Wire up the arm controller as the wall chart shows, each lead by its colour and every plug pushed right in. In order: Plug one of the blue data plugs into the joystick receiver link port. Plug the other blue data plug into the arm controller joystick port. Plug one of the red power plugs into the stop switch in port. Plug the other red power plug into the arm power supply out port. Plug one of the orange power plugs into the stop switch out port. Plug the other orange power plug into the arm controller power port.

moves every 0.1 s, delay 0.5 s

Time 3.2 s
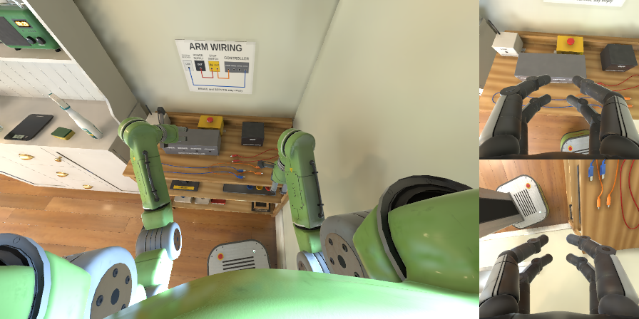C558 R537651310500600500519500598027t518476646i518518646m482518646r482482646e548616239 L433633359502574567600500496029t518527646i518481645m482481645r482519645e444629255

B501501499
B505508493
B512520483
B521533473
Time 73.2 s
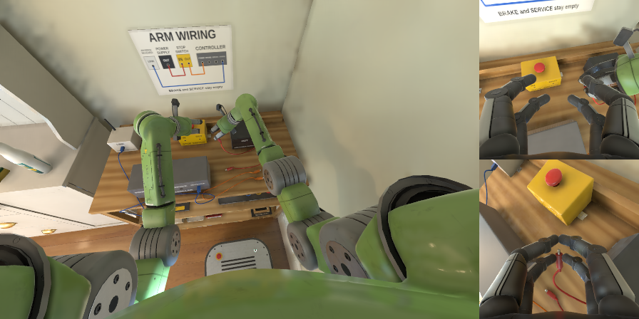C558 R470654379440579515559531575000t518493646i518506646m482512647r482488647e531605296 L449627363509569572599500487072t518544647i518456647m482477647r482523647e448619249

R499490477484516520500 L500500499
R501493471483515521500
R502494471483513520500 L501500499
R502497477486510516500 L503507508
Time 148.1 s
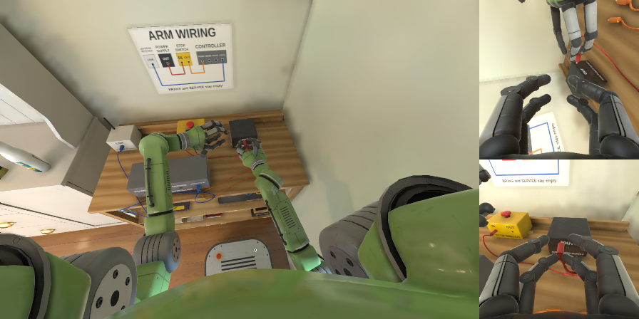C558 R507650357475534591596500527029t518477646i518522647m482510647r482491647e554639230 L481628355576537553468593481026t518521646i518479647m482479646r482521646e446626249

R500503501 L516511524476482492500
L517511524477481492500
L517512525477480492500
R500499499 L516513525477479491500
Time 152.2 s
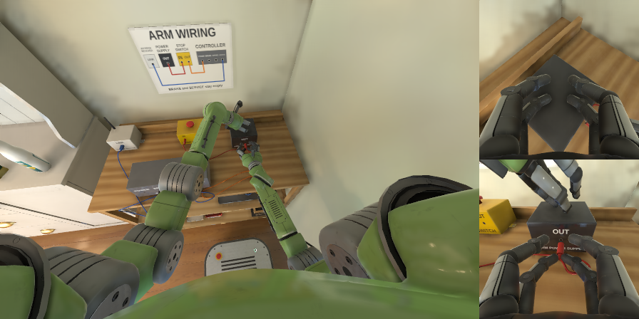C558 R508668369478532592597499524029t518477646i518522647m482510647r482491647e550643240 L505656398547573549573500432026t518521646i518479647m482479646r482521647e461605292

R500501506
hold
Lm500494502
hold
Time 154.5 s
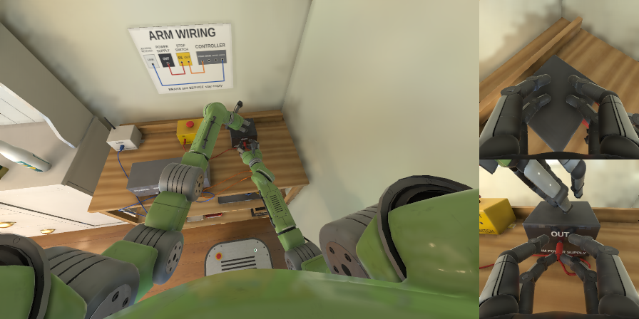C558 R508669373476532592597500526029t518477646i518522647m482508646r482489647e548643244 L505656398546573550573500432026t518521646i518479647m482478647r482520646e460606292

R496498511 L500521497m500496502r500507502
R496497512m500499500 Lr500508502
R496497513r500507498 L499521497m500497502
hold
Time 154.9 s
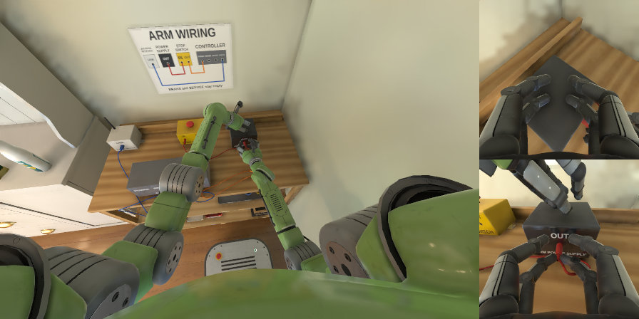C558 R508669374476532592597500526029t518477646i518522647m482508646r482489647e548643245 L505656398546573550573501432026t518521646i518479647m482477647r482520646e460606292

Lm500498502r500509502
R498498507 L499520498m500499502
R498499503 L499520499
R499500500 L499519499m500499502r500508503
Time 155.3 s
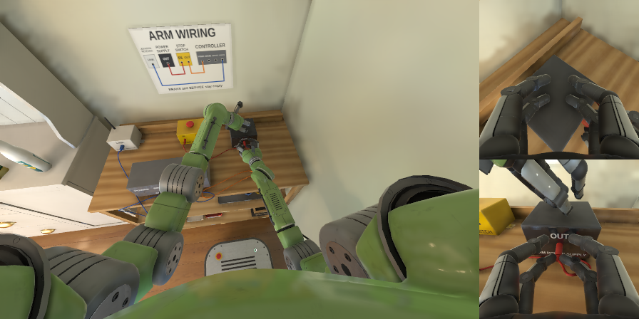C558 R507669375476533591597500526029t518477646i518522647m482507646r482488648e547643246 L505656398546573551573501432026t518521646i518479647m482477647r482519646e460606292

R500500498m500497500 L500519499
R500500499m500496499
Rm500495498 Lm500496502r500504503
L501519498
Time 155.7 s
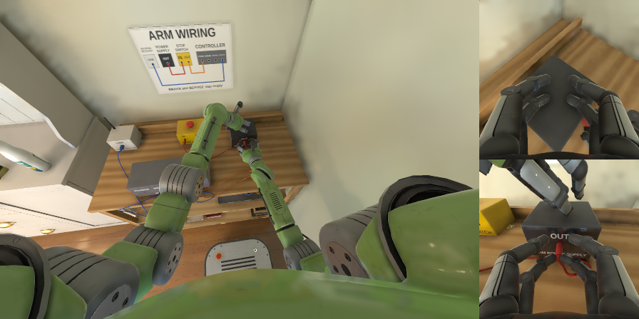C558 R507669375476533591597500526029t518477646i518522647m482508645r482489647e547643246 L505656398546573551573502432026t518521646i518479647m482477647r482521646e460606291

Rm500495498 Lm500495502
Rt500503500i500497500m500510499r500490499 Lt500501500i500499500m500494501r500504502
Rm500512499r500488498
Rm500512499r500487498 L501517498m500493501r500503502
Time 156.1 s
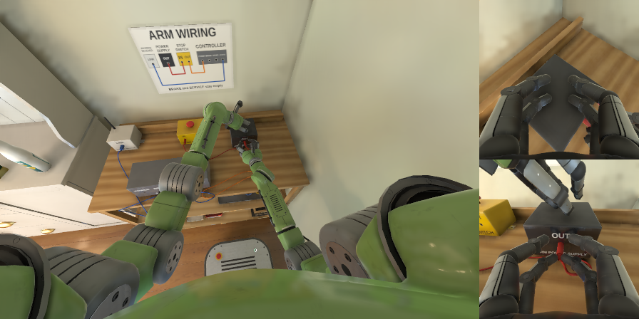C558 R508669374476531592597500526029t518477646i518522647m482510647r482490648e548643244 L505656398546573550573501431026t518521646i518479647m482480647r482524647e461605292

R501500499m500505500r500495500 L501506498
R501497498m500500501r500500501 L500495498
R501489493 L500493499
R501482488m500498500 Lm500499500r500502500
R501481487 Lm500503499r500497498
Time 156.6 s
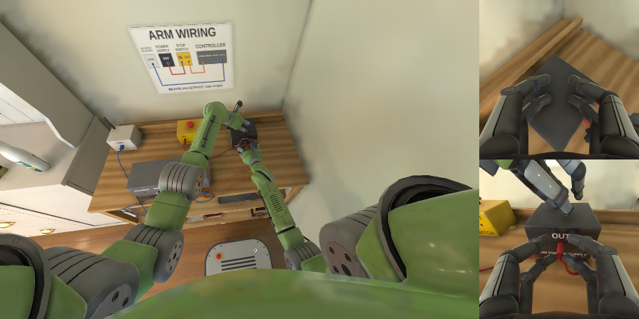C558 R507669374475531592597500526025t518480646i518521647m482516646r482485646e548643244 L505656398547573549573500431027t518522646i518478647m482479646r482523647e461605292

R501485490500500499500 Lm500504499
R501486492497498493500
R501485492495496487500
R503485490492494480500 Lr500499500
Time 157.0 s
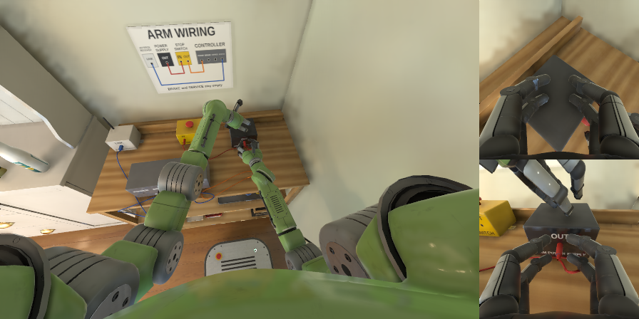C558 R508667371475531592597500526023t518480646i518520647m482521647r482480647e549643240 L504655396546575548573499431028t518522646i518478647m482474648r482526649e461604289

R505486487490492476500 L499496499m500501500
R507488486489490474500 L499480498
R510493485488488474500 L498463498500499500500
R511497485487487475500 L496447499500495500500
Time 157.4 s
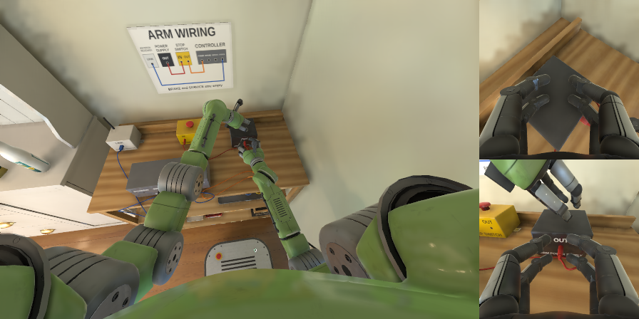C558 R508661368476532591597499526023t518480646i518520647m482519647r482481647e550641238 L505654396546574548573500431028t518522646i518478647m482476647r482523647e461604290

R512500486486486476500 L493439499501491500500
R513501487486484476500 L489436493501489500500
R512502487486483478500 L484441483501489500500
R512504487485482479500 L479454465501489500500e494501469
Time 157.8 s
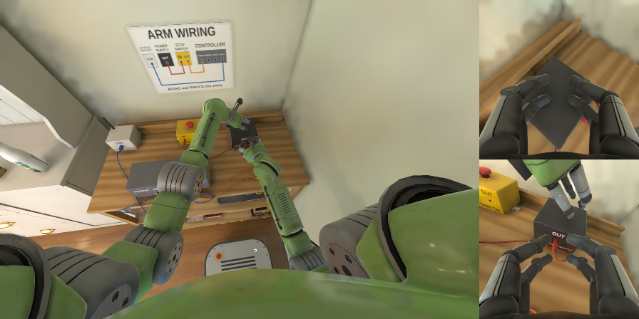C558 R511655362480553583587470540023t518480646i518520647m482519646r482481647e549638239 L504651396546574548573500431028t518522646i518478647m482478647r482522647e461603289

R512504487485481480500 L475471449501489500500
R512504487484480481500 L474487440501489499500
R511506488484480483500 L475496437501488499500
R511508489483479484500 L477504436501488499500
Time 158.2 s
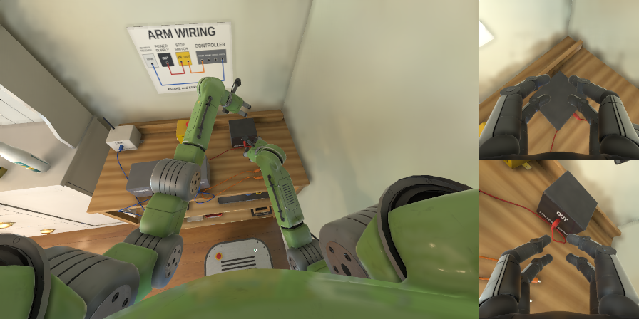C558 R516655356487573567562453563023t518480646i518519647m482519646r482481647e547634244 L501627395540574554580500440028t518522646i518478647m482478647r482522647e460595287

R511510491482478486500 L479511436501489499500
R509512493482478488500 L484519437501489499500
R506515495483478489500 L488525440501489499500
R503517497483478491500 L492524452501492499500
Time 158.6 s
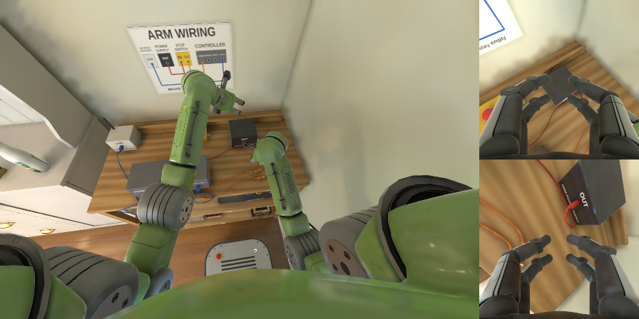C558 R522658350494588547526455586023t518480646i518519647m482519646r482481647e545631251 L491613377532571562589501454028t518522646i518478647m482478647r482522647e457599268

R501517499484480493500 L496519467501494500500
R500514500490488496500 L498511483
R500510500 L499505494
R500506499
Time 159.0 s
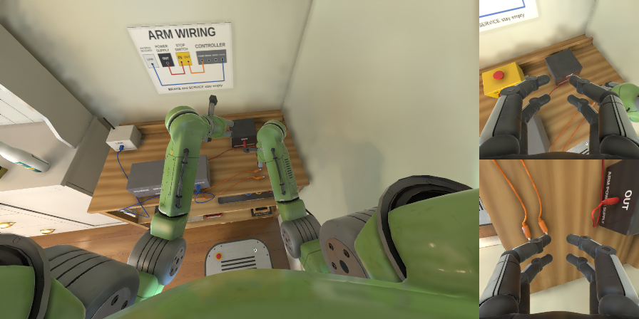C558 R526662346502597523489477597023t518480646i518519647m482519646r482481647e543627260 L483616350522568570595500470028t518522646i518478647m482478647r482522647e452614243

hold
R500499498500500500500
hold
hold
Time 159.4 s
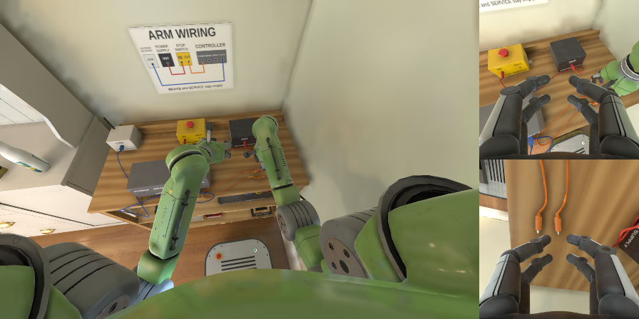C558 R527669345509600504461500592023t518480646i518519647m482519646r482481647e541624270 L480624336516567573598500479028t518522646i518478647m482478647r482522647e447618226

hold
hold
R500499498
R500498497 L501500498
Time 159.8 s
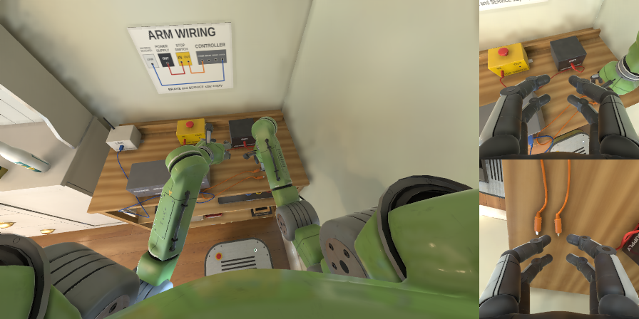C558 R527671344509600503461500592023t518480646i518519647m482519646r482481647e541625269 L480624335515567573598500479028t518522646i518478647m482478647r482522647e447618226

Re500504499 Le506527517
Le507527517
hold
hold
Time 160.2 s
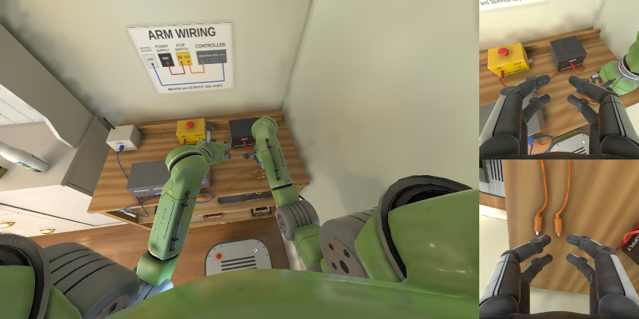C558 R527671344509600503461501592023t518480646i518519647m482519646r482481647e541625269 L480624335516567572598500479028t518522646i518478647m482478647r482522647e447618226

Lt500513501i500493500
L501499499t500514501i500491501
Lt500514501i500491501
Lt500513500i500491501
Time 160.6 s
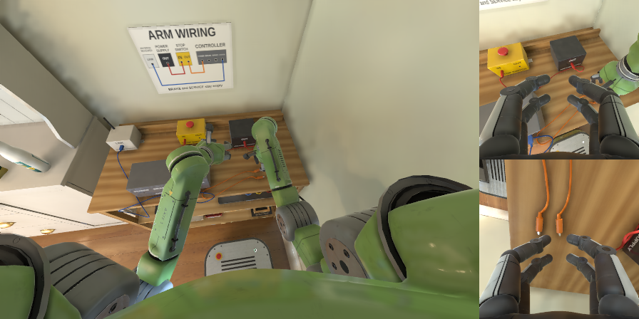C558 R527670344509599504461500592023t518480646i518519647m482519646r482481647e541626269 L480624335516567572598500479028t518522646i518478647m482478647r482522647e447618226

Lt500509499i500492500
Li500493500
Li500493499
Li500493499
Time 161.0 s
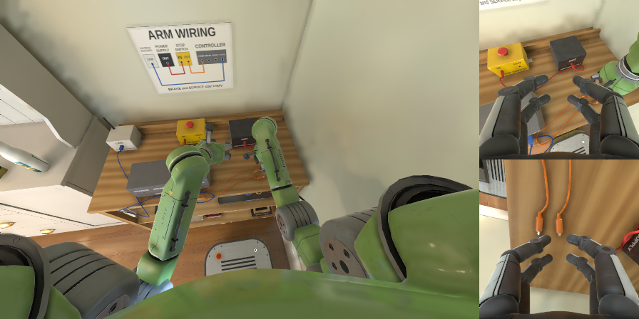C558 R527671344509600503461501592023t518480646i518519647m482519646r482481647e541625269 L480624335516567572598500479037t518528647i518475647m482478647r482522647e447618226

Li500494499
hold
hold
R500507499
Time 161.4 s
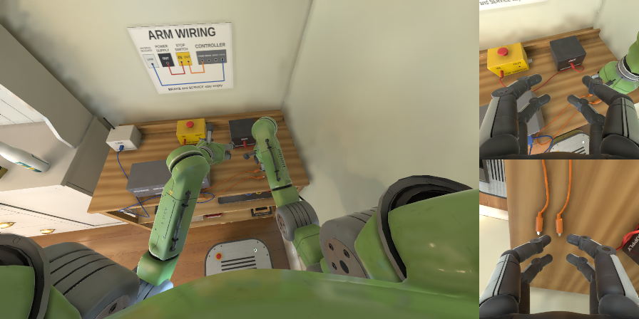C558 R527670344509600503461501592023t518480646i518519647m482519646r482481647e541625269 L480624335516567572598500479064t518544647i518464648m482478647r482522647e447618226

R500514499501499500500
R501517500
R501516500501499500500
R501514500
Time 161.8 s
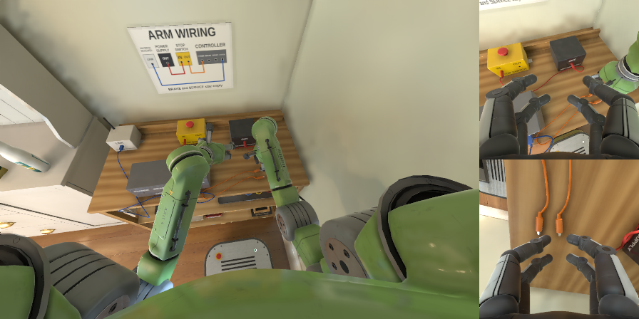C558 R527670344509600503461501592023t518480646i518519647m482519646r482481647e541625269 L480624335516567572598500479071t518544646i518457647m482478647r482522647e447618226

R500512499
R500509499
R500505499
R500502499
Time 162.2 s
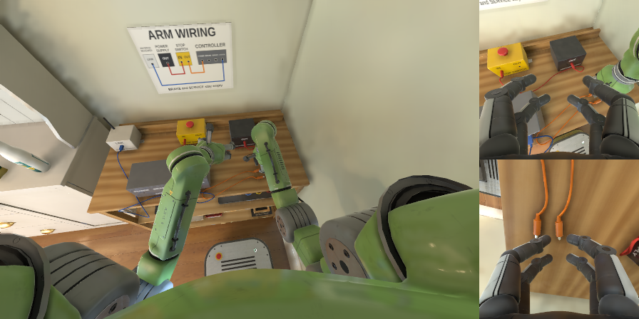C558 R527675344509599504460500592023t518480646i518519647m482519646r482481647e541628268 L480624335516567572598500479072t518544646i518456647m482478647r482522647e447618226

hold
hold
Rt500504500i500495500m500495500r500505500
hold
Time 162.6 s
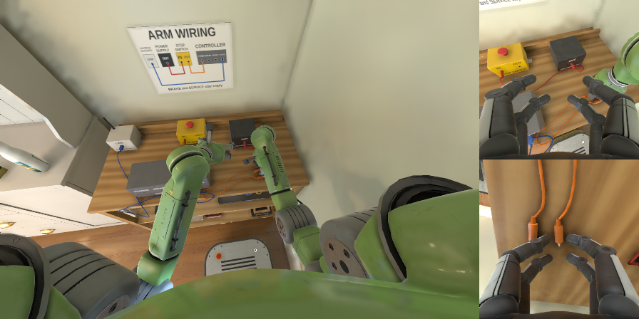C558 R527681344509599504460500592023t518480646i518519647m482519646r482481647e541630268 L480624335516567572598500479072t518544646i518456647m482478647r482522647e447618226

Rt500504500r500505500
Rt500504500i500495500m500495500r500505500
Rt500504500i500495500m500495500r500505500
Rt500504500m500495500r500505500
Rt500504500i500495500m500495500r500505500
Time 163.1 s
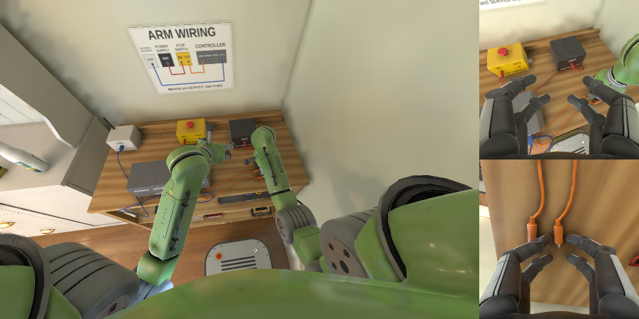C558 R527681345509599505460499592020t518482646i518518646m482517647r482483647e541630268 L480624335516567572598500479072t518544646i518456647m482478647r482522647e447618226

Rt500499500i500501500m500495500r500505500
Rm500495500r500506500
Rt500508497i500489496m500491496r500509496
Rt500522490i500470484m500473483r500528483
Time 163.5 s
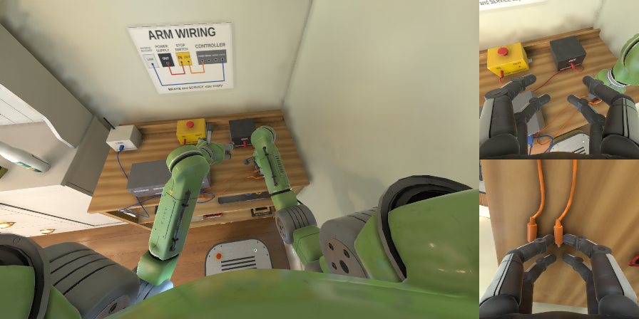C558 R527681345509599505460499592011t518487646i518513647m482512647r482488647e541630268 L480624336516567572598500479072t518544646i518456647m482478647r482522647e447618226

Rt500533480i500455468m500459466r500541465
Rt500536476i500452462m500456461r500544460
Ri500453462
Rt501533478i500455465m500458465r500542464
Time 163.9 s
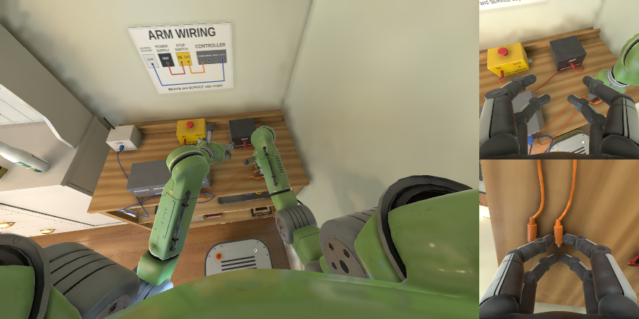C558 R527681345509599505460499592010t518487646i518513647m482507647r482493647e541630268 L480624335516567572598500479072t518544646i518456647m482478647r482522647e447618226

Rt501529481i500459470m500462470r500538470
Rt500526485i500463476m500466476r500534476
R500499499t500522488i500468481m500471481r500529481
R500495499t500518491i500473485m500476486r500524485
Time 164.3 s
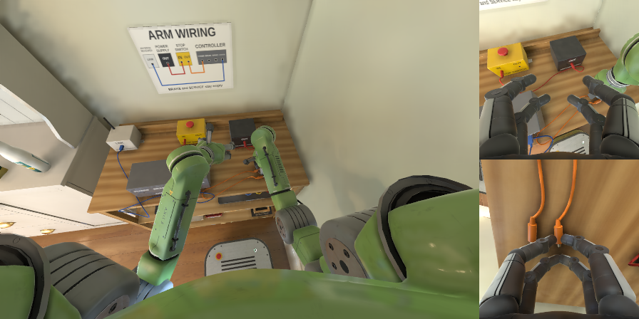C558 R527681345509599505460499592004t518490646i518510646m482505645r482496645e541630268 L480624336516567572598500479072t518544646i518456647m482478647r482522647e447618226

R500488499t500514494i500478490m500482490r500518490
R500482499t500510496i500485494m500488494r500513494
R500478499t500506498i500491497m500494498r500506497
R500476499t500505498i500492497m500494498
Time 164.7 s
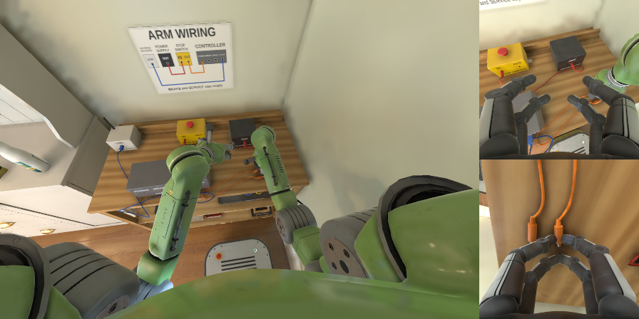C558 R527681345509599505460499592004t518490646i518510646m482505645r482496645e541630268 L480624336516567572598500479072t518544646i518456647m482478647r482522647e447618226

R500470499501496505500r500506497
R499464500504488513500i500491496
R493463502507483520500t500506497
R484469504509482523500
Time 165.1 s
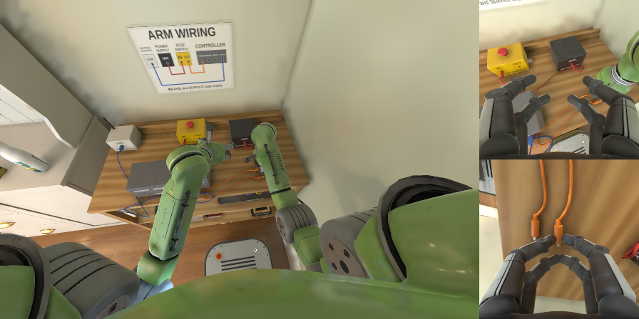C558 R527676344509599505460499592006t518489646i518511647m482506645r482495646e541628268 L480624335516567572598500479072t518544646i518456647m482478647r482522647e447618226

R475475507511481523500e506506498 Le500499500
R470480509512481523500
R467482510514482523500
R467483510516483523500
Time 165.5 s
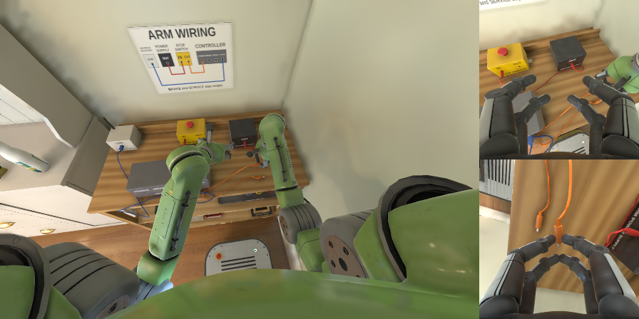C558 R526662345496599509450490586007t518488647i518511647m482506646r482494646e543624267 L480624335516567572598500479072t518544646i518456647m482478647r482522647e447618226

R467484510517484522500
R466484510519485522500
R466484510520487522500
R466485510521488522500
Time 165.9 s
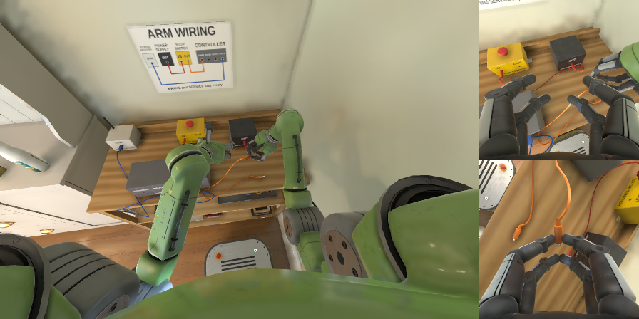C558 R514651348460589519438458566007t518488646i518511647m482506646r482494646e545625266 L480623335515567572598500479072t518544646i518456647m482478647r482522647e447617226

R470486509520490519500 L501504505
R478490506516494514500 L503511515
R487494503510497509500 L504513518
R494497501 L503510513
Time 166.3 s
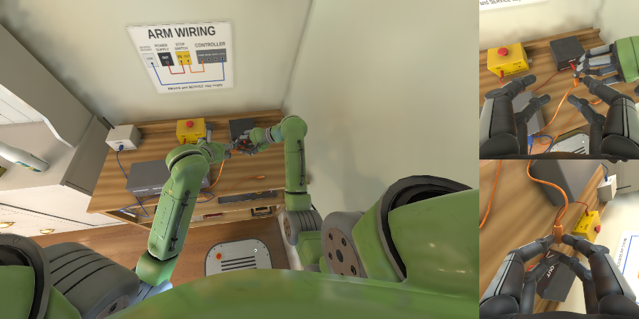C558 R499644353429566526444425537007t518488646i518511647m482506646r482494646e546630265 L480623335515567572598500479072t518544646i518456647m482478647r482522647e447617226

L502504505
L501501501
hold
hold
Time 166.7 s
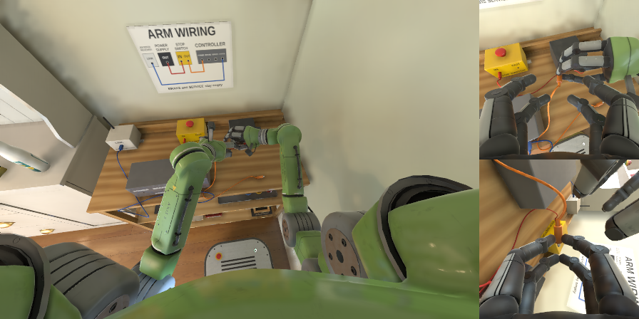C558 R488638357414542529460409511007t518488646i518511647m482506646r482494646e546635265 L481626339515567572598500479072t518544646i518456647m482478647r482522647e448618228

L500499499
hold
L500500500
Re500499500 L498505504502501499500e501507501
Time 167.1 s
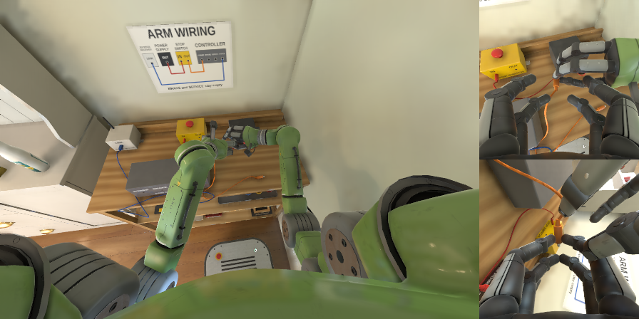C558 R486637357412537529463407507007t518488646i518511647m482506646r482494646e546635264 L482629342515567572598500479072t518544646i518456647m482478647r482522647e449618231

Re500498500 L496510508503501499500e501513503
L498510511
L501508510
L501506506
L501504502
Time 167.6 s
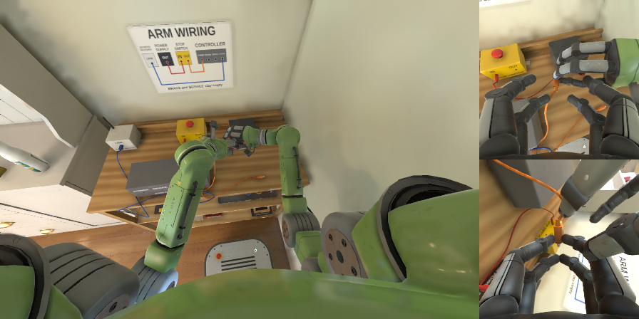C558 R486637357412537529463407508007t518488646i518511647m482506646r482494646e546635264 L482629343516567572598500479072t518544646i518456647m482478647r482522647e449619231

hold
hold
hold
hold
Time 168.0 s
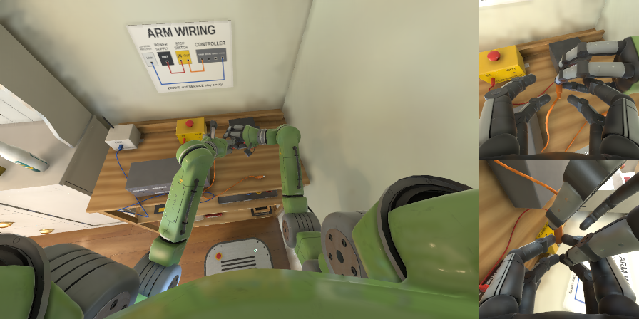C558 R486637357412538530463407508007t518488646i518511647m482506646r482494646e546634264 L482632347517565574598500478072t518544646i518456647m482478647r482522647e449622233

Lm500505500r500495500
Lm500504501r500496501
Lm500504501r500496501
Lm500504501r500495501
Lm500506500r500494500
Lm500506500r500493500
